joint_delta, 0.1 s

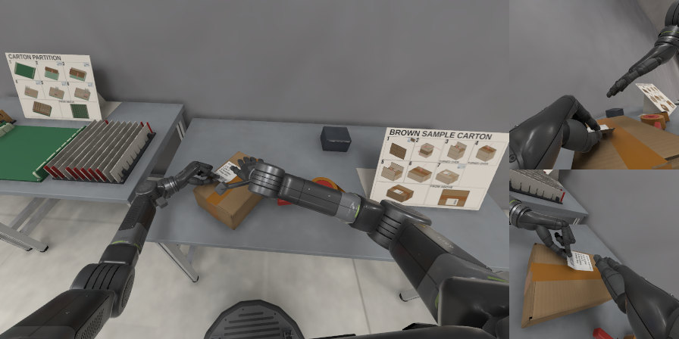R joints 48 23 -67 109 15 -83 61, 469 -23 166, 11 1 -99, 98 16 11, 29, tips 56 104 74, 27 143 97, 4 154 102, -18 145 98, -40 122 85. L joints 30 14 -11 50 115 -66 -76, 551 94 130, 11 -85 -51, -58 37 -73, 0, tips 15 -38 124, 17 -50 125, 6 -44 71, -10 -41 63, -22 -40 57. Torso joints 368. Base. Head -5 48. Camera 73 -6 698, 66 -6 -75, -9 -100 0

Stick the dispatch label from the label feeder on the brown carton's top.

R502460491427485535495499t500500500m500500500r500500500l500500500 L501500500499500499500501t502496499i500499500m500500501r500500500l500500500 B500500500
